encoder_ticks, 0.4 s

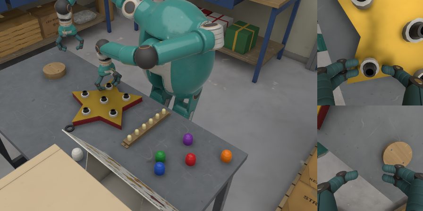R joints 44 113 -39 122 107 -75 71, 321 -428 144, 1 1 -100, 74 -68 0, 48, tips 0 -33 129, 12 32 131, -12 32 131. L joints 103 8 -87 88 -88 76 91, 319 -149 35, 0 1 -100, 99 -15 0, 45, tips 0 32 129, 12 -31 131, -12 -31 130. Torso joints 480. Base. Camera 1048 808 948, -57 -49 -66, -66 75 1
2544,3329,1599,3432,3261,1194,2854,48,0,-33,129,12,32,131,-12,32,131,3222,2142,1054,3048,1046,2910,3088,45,0,32,129,12,-31,131,-12,-31,130,480,0,0,2048

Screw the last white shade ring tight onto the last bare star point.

2544,3329,1600,3432,3261,1194,2855,49,0,-33,129,12,32,130,-12,32,130,3228,2142,1048,3051,1049,2903,3679,39,0,26,129,12,-26,131,-12,-26,130,480,0,0,2048
